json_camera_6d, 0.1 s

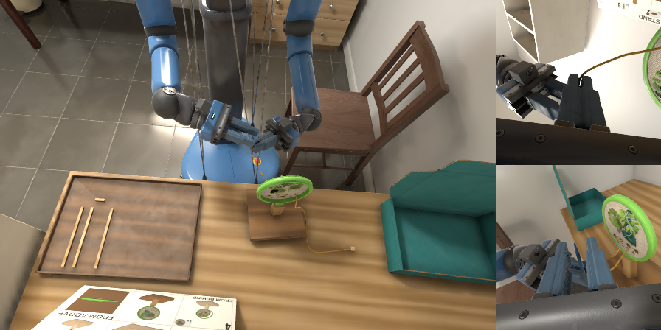R 10 -71 699, 93 36 11, -30 89 -35, 22. L 23 -51 746, -76 41 -50, 63 65 -42, 3. Base. Camera 857, 6 -46 -89
{"right": {"position": [0.010, -0.071, 0.699], "rotation": [0.227, -0.292, -0.929, -0.301, 0.886, -0.352], "gripper": 0.022}, "left": {"position": [0.023, -0.051, 0.746], "rotation": [-0.157, 0.636, 0.755, 0.628, 0.654, -0.421], "gripper": 0.003}, "base": [0.000, 0.000, 0.000]}

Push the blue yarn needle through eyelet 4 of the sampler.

{"right": {"position": [-0.007, -0.077, 0.697], "rotation": [0.228, -0.292, -0.929, -0.301, 0.887, -0.352], "gripper": 0.022}, "left": {"position": [0.023, -0.051, 0.746], "rotation": [-0.156, 0.636, 0.756, 0.629, 0.654, -0.420], "gripper": 0.000}, "base": [0.000, 0.000, 0.000]}
